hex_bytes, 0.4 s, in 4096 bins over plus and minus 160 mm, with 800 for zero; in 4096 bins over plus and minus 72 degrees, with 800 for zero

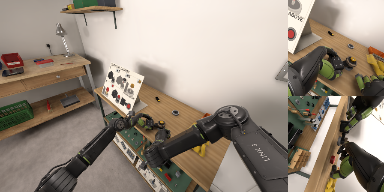R 146 558 381, 77 57 29, -34 -1 94, 27, tips 16 18 106, 16 76 108, 6 44 73, -10 40 62, -22 39 57. L 39 542 485, 82 56 -6, -8 1 -100, 45, tips 16 -17 124, 25 -77 125, 7 -77 125, -10 -43 56, -22 -41 51. Base. Camera 574, 0 56 83, 100 0 0

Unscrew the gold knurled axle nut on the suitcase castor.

7647F878A836997850CD880681E8027FD7D37FF8008008008008008177FC7F681B7FD8007FD800800800AFE800800800800800800800800800800800800800800800800800800
